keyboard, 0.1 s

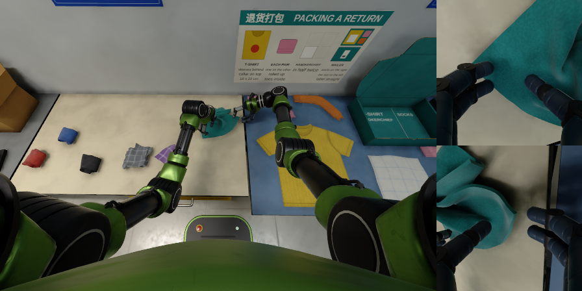R 116 772 578, -47 88 1, 88 47 -2, 40, tips 0 -29 145, 12 28 146, -12 28 146. L -53 775 510, 1 100 0, 61 0 79, 34, tips 0 26 145, 12 -25 147, -12 -24 146. Base. Head 0 62. Camera 1614, 0 89 47, 100 0 0

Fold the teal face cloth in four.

R> a4 f2 w1 x1 L> f3 x1
